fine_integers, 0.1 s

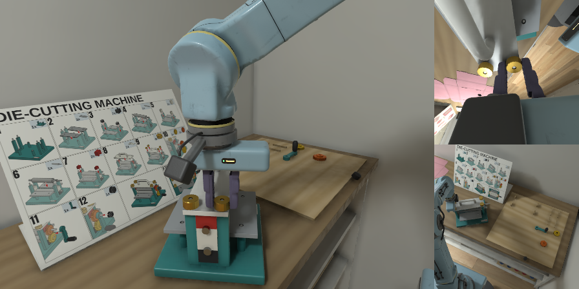R 449 228 143, -1 1 -100, -84 -55 0, 23. Base. Camera 227 464 336, 64 -70 -32, -75 -66 -3
44859,22808,14339,-27632,14887,124,2342,0,0,0

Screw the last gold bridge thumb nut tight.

45026,22201,14339,-24007,20371,181,1581,2,18,0
